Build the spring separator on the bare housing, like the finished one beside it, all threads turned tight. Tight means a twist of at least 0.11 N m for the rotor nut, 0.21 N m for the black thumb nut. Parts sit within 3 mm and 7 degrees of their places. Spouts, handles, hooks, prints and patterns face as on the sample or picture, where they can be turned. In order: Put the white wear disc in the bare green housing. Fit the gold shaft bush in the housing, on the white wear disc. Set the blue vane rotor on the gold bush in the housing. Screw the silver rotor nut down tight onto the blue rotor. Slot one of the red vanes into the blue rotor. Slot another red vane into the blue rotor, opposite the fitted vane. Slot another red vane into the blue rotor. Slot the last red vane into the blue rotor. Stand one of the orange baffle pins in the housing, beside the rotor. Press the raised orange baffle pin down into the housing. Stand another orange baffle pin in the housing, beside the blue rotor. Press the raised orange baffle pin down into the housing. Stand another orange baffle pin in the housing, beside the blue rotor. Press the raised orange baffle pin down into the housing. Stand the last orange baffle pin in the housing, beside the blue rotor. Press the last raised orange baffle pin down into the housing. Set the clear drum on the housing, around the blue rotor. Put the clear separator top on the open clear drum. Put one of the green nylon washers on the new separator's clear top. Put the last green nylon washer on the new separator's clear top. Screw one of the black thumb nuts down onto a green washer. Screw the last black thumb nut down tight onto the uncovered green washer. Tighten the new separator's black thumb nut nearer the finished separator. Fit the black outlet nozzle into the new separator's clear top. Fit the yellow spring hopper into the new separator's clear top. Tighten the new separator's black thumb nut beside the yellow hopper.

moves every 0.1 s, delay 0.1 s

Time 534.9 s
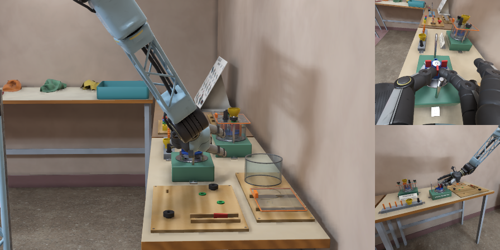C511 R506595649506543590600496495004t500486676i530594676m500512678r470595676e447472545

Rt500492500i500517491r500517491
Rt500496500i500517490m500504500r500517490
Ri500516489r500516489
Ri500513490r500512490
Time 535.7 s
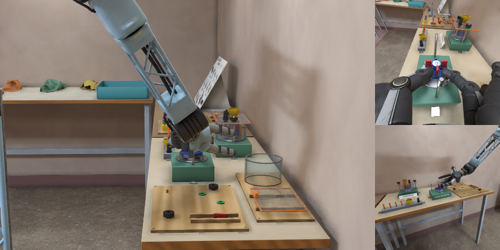C511 R506595649506543590600496495017t500479676i530624657m500519678r470621660e446471544

R499471499497507500500r500503497
R499465497494516501500i500501499r500504497
R498463494492524501500i500505496
R498466487491528502500i500505496
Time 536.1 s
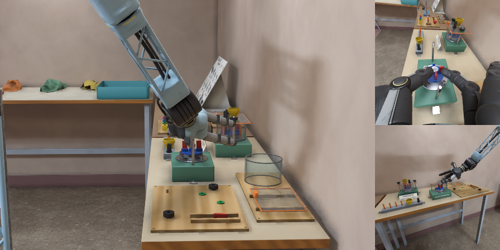C511 R506583648520549585598496479017t500479676i530622660m500519678r470625657e435460535

R499470481490530503500i500502498
R502480474490531505500
R504489468490532506500
R505499463491533508500i500502498
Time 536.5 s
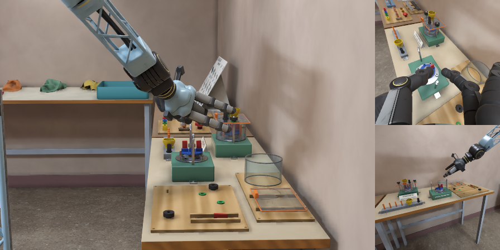C511 R507573639549562562581496441017t500479676i530623658m500519678r470624658e412458527

R505506461491535509500e466523499
R506512461492536510500e487518502
R508514461493536511500e508511504
R509517462495536512500e523506505
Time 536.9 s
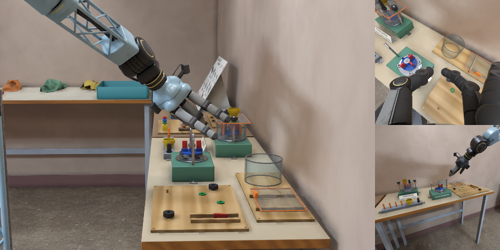C511 R509575621561575526543496410017t500479676i530623659m500519678r470624658e404464527

R509517462496537513500e536500507
R509517461498537513500e533504509
R510517461499537513500e525511509
R510518460501536513500e517519510
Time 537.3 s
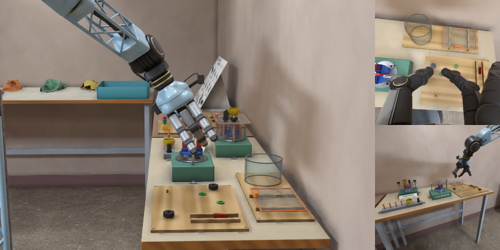C511 R512582604551586494493497400017t500479676i530623659m500519678r470624658e415466530

R511517460503536513500
R511518459505537512500
R511518460506537511500e507520509
R511518459508537510500e502523509
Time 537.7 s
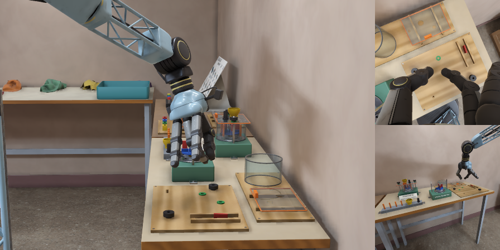C511 R515590587528594479444498417017t500479676i530623659m500519678r470624658e418474533

R510517459509536509500e499522508
R509518458510536507500e505508504
R509518458511536505500e506503503
R508517460511535503500e506498501
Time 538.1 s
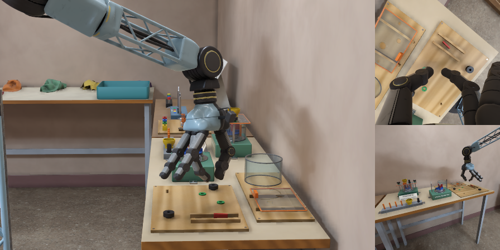C511 R518597570506599485410499456017t500479676i530623659m500519678r470624658e420479536

R507517463511532502500e503502502
R505517470509525501500e503502502
R503517480506517500500e505499501
R502512489503509499500e506496500
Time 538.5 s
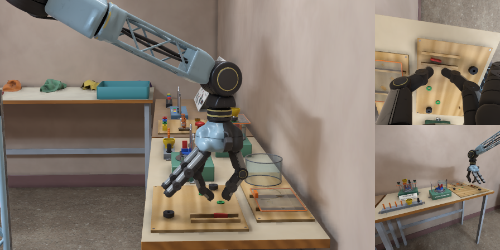C511 R520605557499600499400499497017t500479676i530623659m500519678r470624658e422479536

hold
R500501500
hold
hold
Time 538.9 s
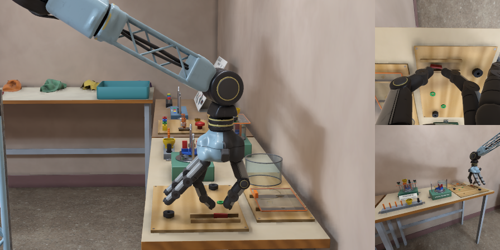C511 R520607555500600501400500502017t500479676i530623659m500519678r470624658e422479536

R501502500500502500500
R501505501500505500500
R501508502500505500500
R501509502499503500500e506499502
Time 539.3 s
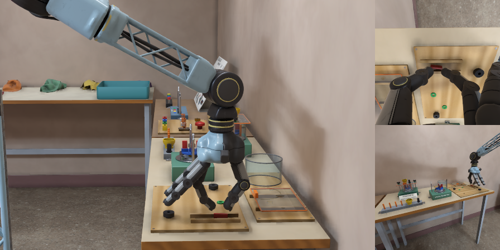C511 R520608555500600501400500506017t500479676i530623659m500519678r470624658e423480537

R501507501e508496501
hold
hold
hold
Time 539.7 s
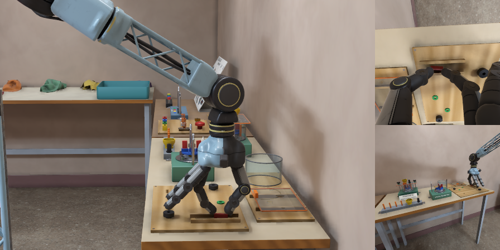C511 R521610555500600500400500508017t500479675i530623659m500519678r470624658e425479537

Ri500502498
Rt500503500m500497500
Rt500504500m500496500
Rm500495500
Rt500504500m500495500
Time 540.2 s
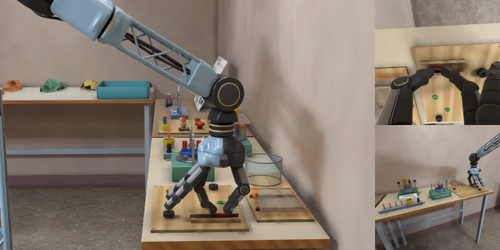C511 R521610555500600500400500508012t500482675i530622659m500516678r470624658e425479537

Rt500499500m500495500
Rt500501500i500502498m500497499
Rt500504498i500499501m500493497r500497502
Ri500495504r500493506
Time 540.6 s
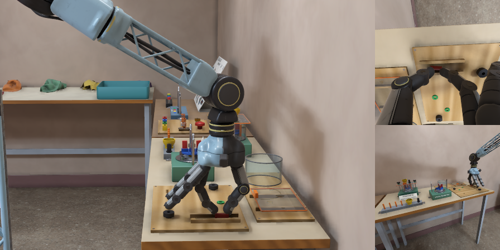C511 R521610555500600500400500508011t500481676i530621660m500515678r470623659e425479537

R499498500i500493505r500492507
R499493500i500493505r500495504
R502487505i500492506r500496503
R505484514i500492505r500497502
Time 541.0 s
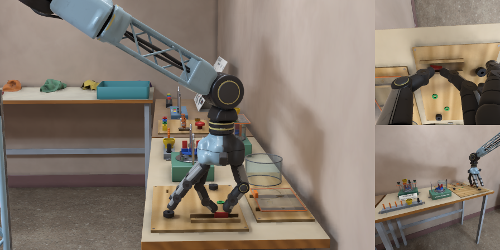C511 R521608556500600500400500508011t500481676i530613667m500515678r470614666e424477536

R508488525
R511497536i500496502r500498501
R511506535i500495503r500497502e517509511
R508512524i500494503r500496503e511512510
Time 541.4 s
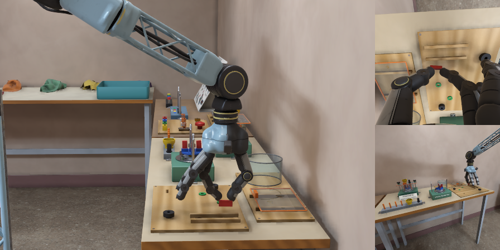C511 R525606568500600500400500508011t500481676i530605671m500515678r470610668e430477539

R504511511
hold
Rr500502498
hold
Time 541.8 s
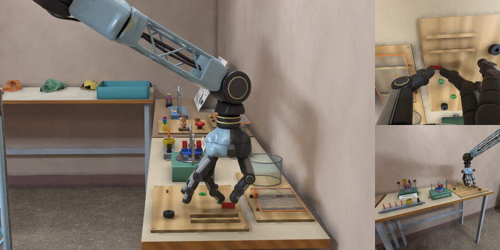C511 R526609571500600500400500508011t500481676i530600674m500515678r470608670e432480540

Rr500502499
R500502500501500500500r500496502
R500505499502500500500e502498500
R499506499502500500500r500498501e503497500
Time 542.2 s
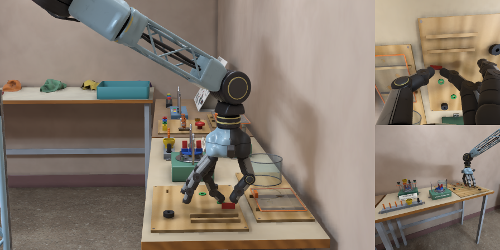C511 R526610571500600501400500508011t500481676i530600674m500515678r470606671e432480540

Rr500497502e501498500
hold
hold
Rr500499500
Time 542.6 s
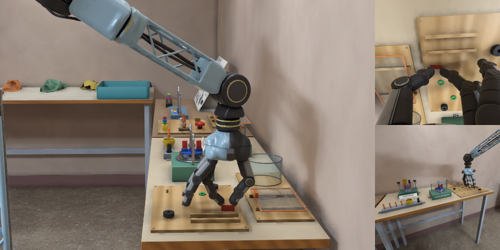C511 R526610571500600502400500508011t500481675i530600674m500515678r470602673e433479540

Rt500504499i500503499m500495498r500503498
Rt500501500i500513493m500499499r500512492
Rt500498500i500519488m500503500r500519487
Rt500497500i500519486m500505500
Rt500496500i500510492r500511491
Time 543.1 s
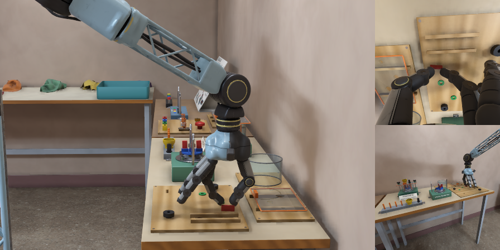C511 R526610571500600502400500508014t500480675i530619662m500518678r470620661e432479540

Ri500506495
Rt500497500i500504496
Rt500497501i500503497
hold
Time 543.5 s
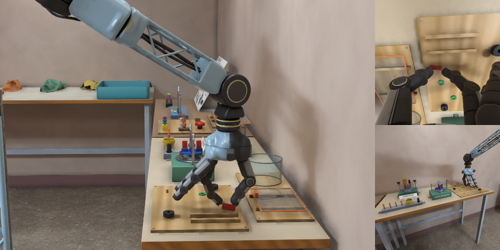C511 R526610571500600502400500508020t500477675i530624658m500520678r470623659e432479540

hold
hold
hold
R500490500500498498500t500502500m500498500
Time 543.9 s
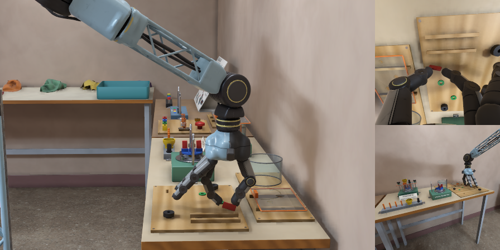C511 R526610571500600502400500508020t500476676i530624657m500520678r470623659e432479540

R500482500500494496500t500503499m500496499r500502498
R499483500499485491500t500511496i500495504m500485494r500499501
R499491500498477487500t500518493i500493506m500474489r500495504
R499496501496472486500t500499500i500501499m500502501r500503498
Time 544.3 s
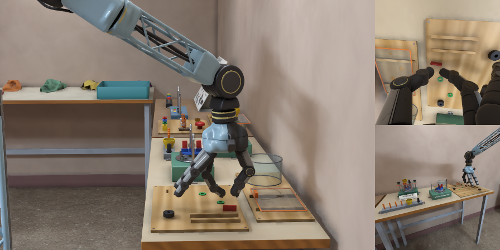C511 R526605571512599501401512488000t500485673i530621660m500506673r470621661e427474536

R501497500495470488500t500494503m500512506e486490491
R502498500495470493500m500512505
R502498499494471498500
R504498499494471503500i500501499e523479503
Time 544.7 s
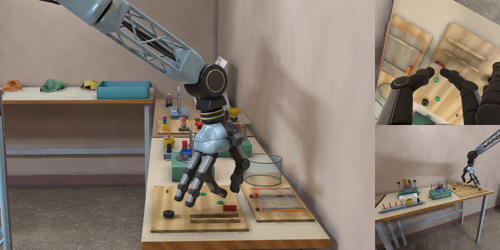C511 R527603570522597501418519447014t500480676i530624657m500517678r470624657e426468534

R504500500494472508500e532481508
R506500500496472513500e542482514
R506501499497473516500e547487519
R507501499499474520500e546496524
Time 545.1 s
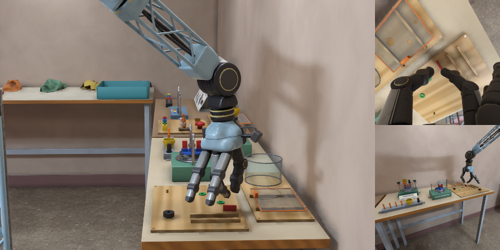C511 R529604570506600501444504417015t500480676i530624657m500518678r470624657e441460538

R506502500500475522500e546506529
R506502501501474524500e548513536
R505503501502474526500e551520544
R505505501503477524500
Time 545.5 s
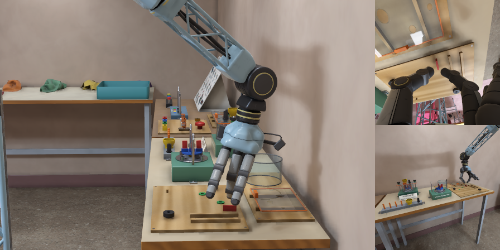C511 R530605570474596499479493403015t500480676i530624657m500518678r470625657e460465552

R504508501503483518500
R502508501502490511500
hold
R500501499
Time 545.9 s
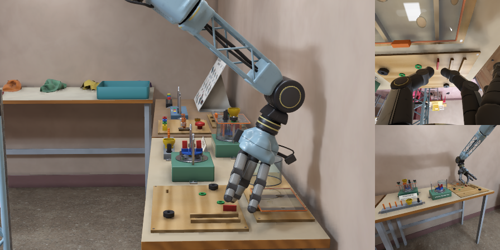C511 R531607571457590497496495400015t500480676i530624657m500518678r470625657e470472564

R499500499
hold
R501504500
R502511498
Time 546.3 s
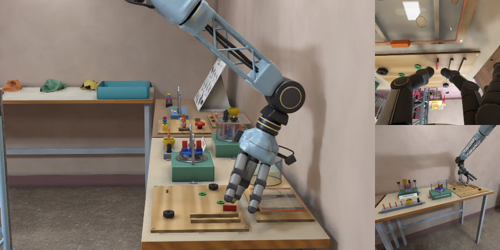C511 R531608570457590497496494400015t500480676i530624657m500518678r470625657e470473564

R501515498500501500500
R501514499
R501509500
hold
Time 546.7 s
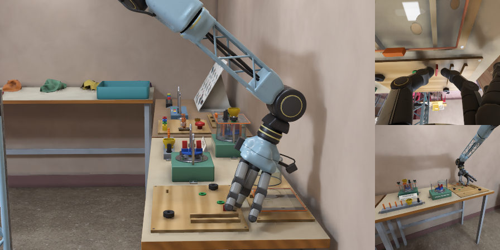C511 R531613570457590497495495400014t500480676i530624657m500518678r470625657e471477568

hold
hold
Rt500503500m500496500
Rt500504500m500495500
Rt500504500m500495500
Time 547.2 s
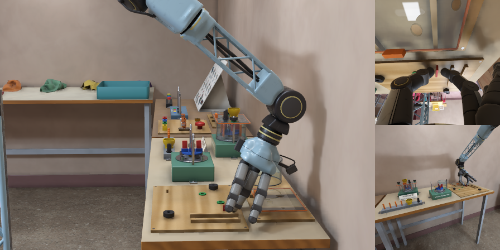C511 R531613570457590497495495400012t500481676i530624657m500516678r470625657e471477568

Rt500504500m500495500
Rt500504500m500495500
Rt500504500m500495500
Rt500499500m500499499
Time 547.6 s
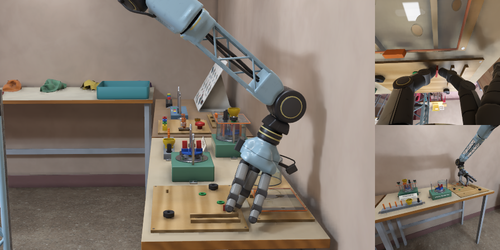C511 R531613570457590497495495400003t500485676i530624657m500511679r470625657e471477568

Rt500502499i500498502m500495497r500498502
Rt500504498i500494505m500492496r500493506
Ri500493506m500493497r500493506
Ri500492506m500494498r500492506
